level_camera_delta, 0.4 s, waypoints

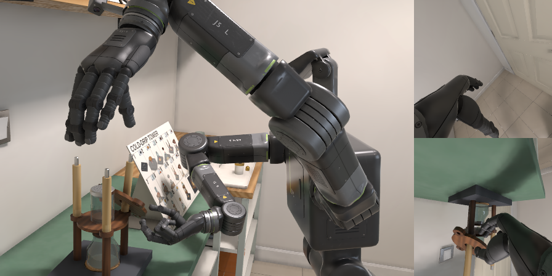R -121 459 1027, -88 -47 5, -41 70 -59, 29, tips 15 25 124, 23 69 126, 6 69 125, -10 40 66, -21 39 59. L -135 130 583, 0 100 0, 44 0 90, 96, tips 15 12 123, 21 -106 124, 4 -106 125, -13 -107 122, -28 -104 102. Base. Camera 597, 1 23 97, 100 -6 0

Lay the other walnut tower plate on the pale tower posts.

R486493500500500500501t500499500i500500500m500500500r500500500l500500500 L500501500 B500500500
